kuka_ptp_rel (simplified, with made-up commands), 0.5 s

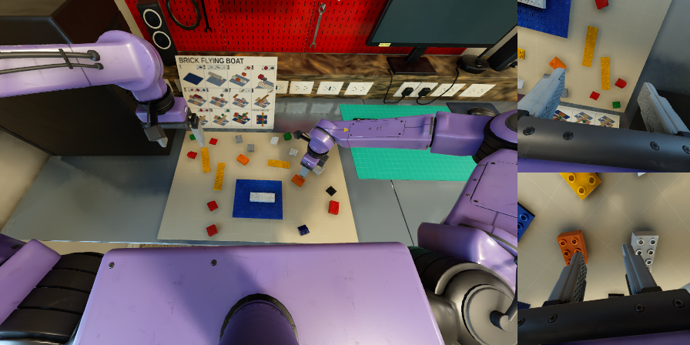R joints 107 47 49 113 71 70 -8, 439 -204 68, 0 0 -100, 78 -63 -1, 47. L joints 154 45 39 121 -28 -87 76, 411 200 300, 0 0 -100, 0 100 0, 94. Torso joints 838. Base. Head -1 63. Camera 113 -1 684, 45 -1 -89, -2 -100 0

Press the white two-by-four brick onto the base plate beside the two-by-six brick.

R: PTP_REL {A1 -0.51, A2 2.55, A3 -0.51, A4 -4.46, A5 1.97, A6 -0.40, A7 -1.51}
L: PTP_REL {A1 0.04, A2 0.08, A3 -0.04, A4 0.04, A5 -0.03, A6 -0.01, A7 -0.01}
